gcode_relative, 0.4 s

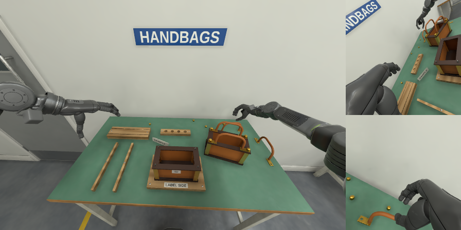R 708 -387 935, 23 28 -93, 97 3 24, 28, tips 15 25 124, 24 68 125, 6 68 125, -10 40 66, -22 39 60. L 419 302 1098, 12 -12 -99, -71 68 -17, 96, tips 16 25 115, 21 -120 115, 4 -120 117, -13 -121 113, -28 -116 93. Base. Camera 97 5 1408, 79 4 -61, 4 -100 0

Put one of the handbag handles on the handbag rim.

T1 G91 G1 X0.2 Y-0.9 Z-6.9 A0.0 B0.0 C0.0 S27.5
T2 G91 G1 X-0.1 Y4.3 Z2.2 A-0.2 B-0.3 C-0.5 S96.0
